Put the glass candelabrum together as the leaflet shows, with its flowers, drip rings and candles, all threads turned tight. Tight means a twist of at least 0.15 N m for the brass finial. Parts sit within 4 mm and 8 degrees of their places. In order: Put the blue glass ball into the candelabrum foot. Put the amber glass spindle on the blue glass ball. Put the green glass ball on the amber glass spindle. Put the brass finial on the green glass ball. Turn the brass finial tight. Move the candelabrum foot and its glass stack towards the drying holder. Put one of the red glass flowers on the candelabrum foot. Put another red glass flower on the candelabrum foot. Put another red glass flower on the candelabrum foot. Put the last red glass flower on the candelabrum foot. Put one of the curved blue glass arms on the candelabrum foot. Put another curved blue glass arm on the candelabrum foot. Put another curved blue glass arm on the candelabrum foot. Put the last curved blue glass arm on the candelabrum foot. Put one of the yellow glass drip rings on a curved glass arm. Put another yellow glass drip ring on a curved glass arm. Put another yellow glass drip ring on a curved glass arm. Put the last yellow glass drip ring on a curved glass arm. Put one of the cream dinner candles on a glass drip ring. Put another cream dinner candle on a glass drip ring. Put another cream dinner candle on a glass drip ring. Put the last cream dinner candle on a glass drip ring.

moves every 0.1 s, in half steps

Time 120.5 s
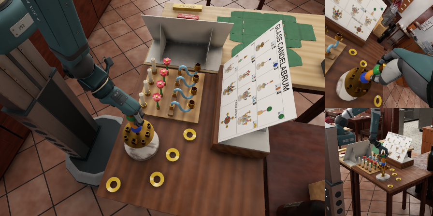C558 R469643327501600500586499449025t517525624i522565625m504566625e445503337

Rt498485500i500516500m500515500
Rt498484499
Rt499489500i499510500
Rt500498500
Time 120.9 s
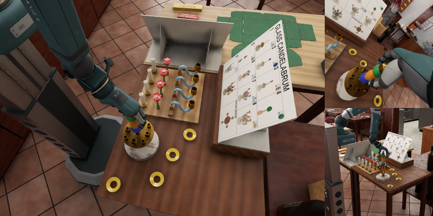C558 R469643327501600500586499448055t515511624i522580625m504581625e445503337

hold
Rt500502500
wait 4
R501502498
R503504500
hold
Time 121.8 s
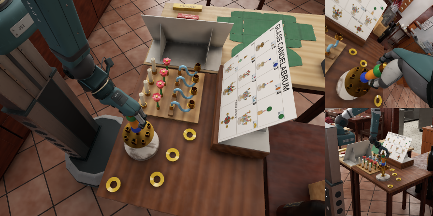C558 R469644327500600500586500449054t515512624i521581625m504581625e445503337

R500500500
hold
hold
R500474500
R500448500
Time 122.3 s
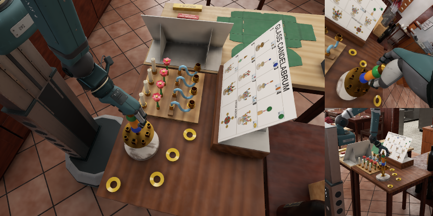C558 R469640327500600500586500449054t515512624i521581625m504581625e444501337

R500428500
R499420502
R500422503500498500500
R504438511499496502500
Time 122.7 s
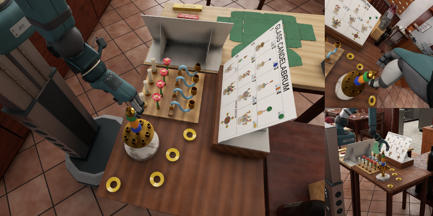C558 R469624328501600500586499449054t515512624i521581625m504581625e434486344

R510480529499488502500
R516522550499482502500
R525550567496474502500
R529562578494468501500
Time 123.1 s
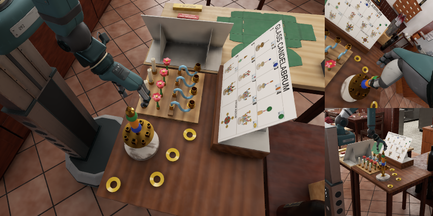C558 R473630339499600497593500464054t515512624i521581625m504581625e438487349

R526566584493466502500
R528564585493464502500
R530562587492464501500
R528562588493462499500
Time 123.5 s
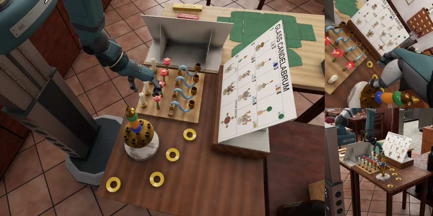C558 R479643356500600491599500490054t515512624i521581625m504581625e452501357

R527560590493464499500
R529558591493464499500
R530556592493464499500
R529554591493466499500
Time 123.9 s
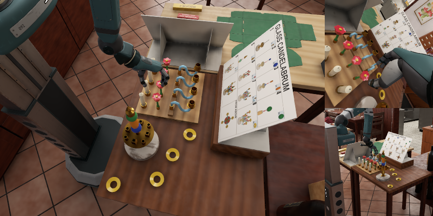C558 R485656374503599485599500517054t515512624i521581625m504581625e461514371

R526550584496470499500
R521546572496476499500
R515536551498484499500
R509524530498492499500
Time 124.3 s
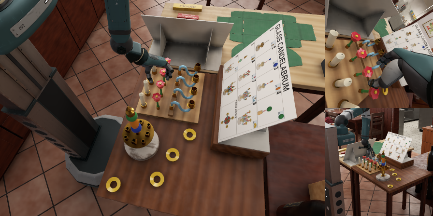C558 R489665387506598483595500532054t515512624i521581625m504581625e464524382

R503512513
R501504506
R500500503500500500500
hold
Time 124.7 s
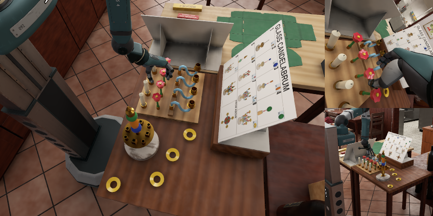C558 R489666388506598483594500533054t515512624i521581625m504581625e464525384

hold
R500516500
R502532501
R500540503
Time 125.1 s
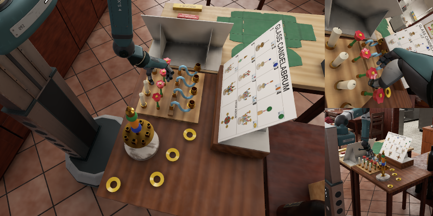C558 R490670388506598483594500533054t515512624i521581625m504581625e465529384

R499538502
R500530500
R500520500
R500510500
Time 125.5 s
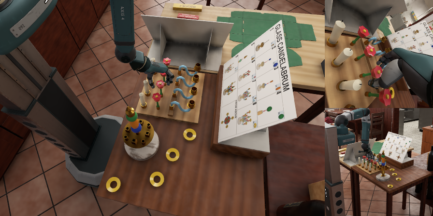C558 R490676388506598483594500533054t515512624i521581625m504581625e466536384

hold
hold
Rt500505500i500495500m500495500
hold
Rt500505500i500495500m500495500
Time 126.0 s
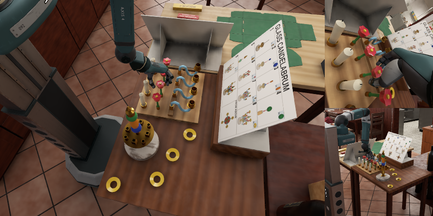C558 R490676388506598483594500533046t515516624i521577625m504577625e466536384

Rt500504500i500495500m500495500
Rt500504500i500495500m500495500
Rt500504500i500495500m500495500
Rt500504500i500495500m500495500
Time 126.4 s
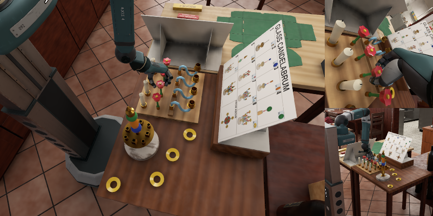C558 R490676388506598483594500533035t516521624i521571625m504571625e466536384

Rt500504500i500495500m500495500
Rt499504500i500495500m500495500
Rt499504500i500495500m500495500
Rt500499500i500497500m500499500
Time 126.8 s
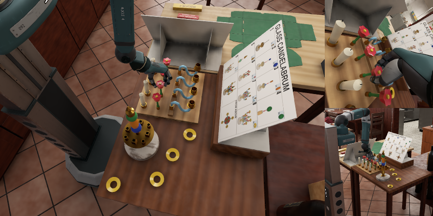C558 R490676388506598483594500533028t515523625i521566626m504566626e466536384

Rt500505499i500498499m501499499
Rt501511497i500495498m501497498
Rt501513497
R500494500t501509498m500497499
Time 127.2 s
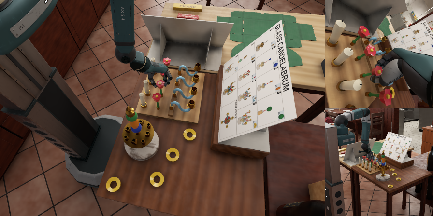C558 R490676388506598483594500533026t516525624i521565625m504567625e466536384

R500482500
R500472500m500496499
R498470499500500500500
R500468500
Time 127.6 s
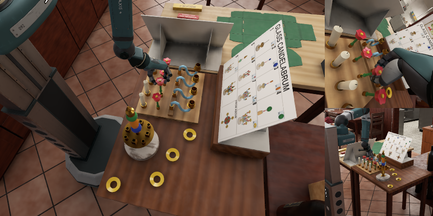C558 R489671388506598483594500533025t516525624i521565625m504566625e465531384

R500466500
R500466500
R500472500
R498484499
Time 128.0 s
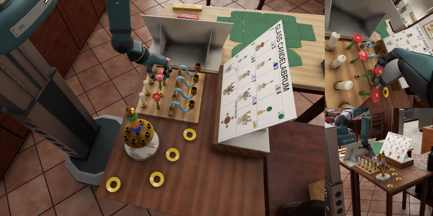C558 R489664388506598484594500533025t516525624i521565625m504566625e464524384

hold
R500498500
hold
hold
hold
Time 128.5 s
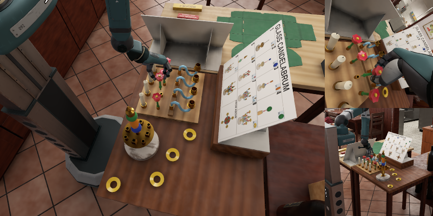C558 R489664388506598484594500533025t516525624i521565625m504566625e463523384

R499472494500502500500
R499444486500504500500
R494426464500508500500
R487424440498514499500
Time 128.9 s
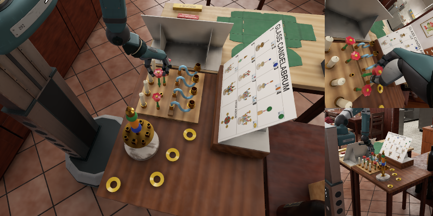C558 R488652383505598483596500529025t516525624i521565625m504566625e460513381

R485436418498520499500
R484454404500526500500t500510498i499494499m500495498
R480468395500528500500t500511498
R480478390498528499500t500512497i500493498
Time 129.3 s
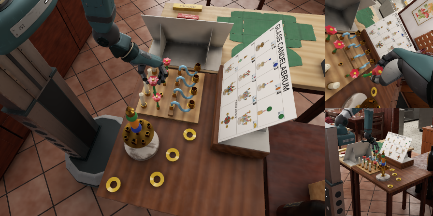C558 R485642363503598482599499510025t516525624i521564625m504566625e455503368

R479488387497528500500
R480498390499530502500
R480506398500528500500m500495498
R485512412498522499500
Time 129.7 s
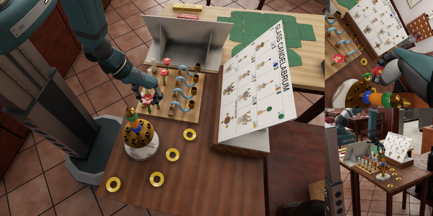C558 R481642342499598482599499489024t516525624i522564625m504566625e451501352

R488516436497514500500
R493516461499508502500
R497510482500504500500t501509498i499495499m501496499
Rt500507499i499497499
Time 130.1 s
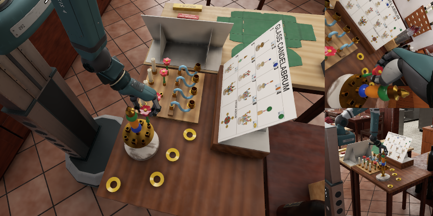C558 R479645335498598482599499484025t516525624i521564625m504566625e451504346

hold
hold
R498500499500500500500
R500500500
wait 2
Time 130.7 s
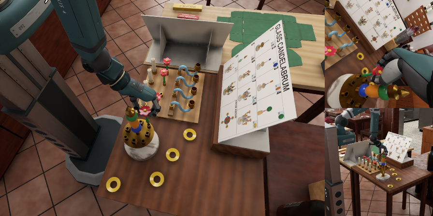C558 R479645335498598481599499484025t516525624i521564625m504566625e451505346

R500504500502500501500
R501508498502502501500
R501512498502502501500
R500514500
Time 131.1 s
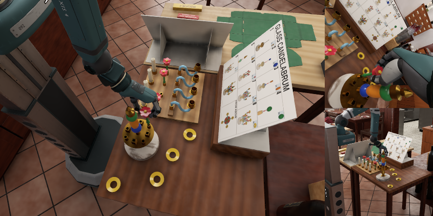C558 R479647334497598482599500483025t516525624i521564625m504566625e451506345

R499520502
R499524502
R500520500
R501514498t500506498i500497499m500497499
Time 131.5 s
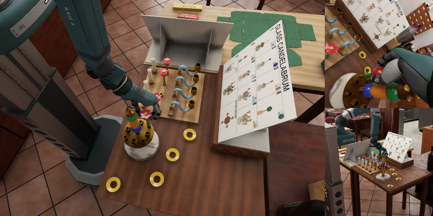C558 R479651335497598483599500483025t516525624i521564625m504566625e453510344

Rt500502500i500499500m500499500
Rt500499500i500501500m500501500
R499500502t500497500i500503500m500503500
Rt500495500i500505500m500505500
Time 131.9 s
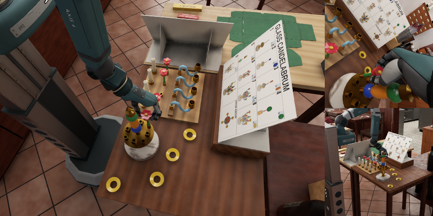C558 R479652335497598483599500483030t516522624i521567625m504568625e453511344

Rt500492500i500510500m500510500
Rt500496500m500507500
hold
hold
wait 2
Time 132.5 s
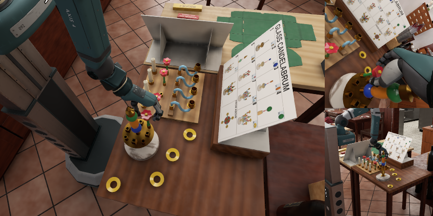C558 R479652335497598483599500483044t516517624i521576625m504576625e454511344

hold
R502480510500498500500
R503458521502496501500t500495500i500505500m500505500
R510450529513506506500
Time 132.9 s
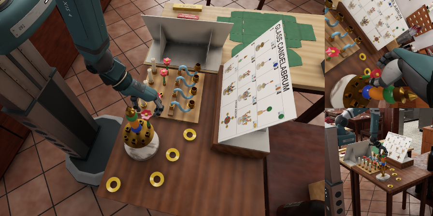C558 R480646338496599484599501484049t515515624i521578625m504579625e452507346

R516458531525520513500
R523482529533532520500
R527504527539544525500
R526518524537550528500
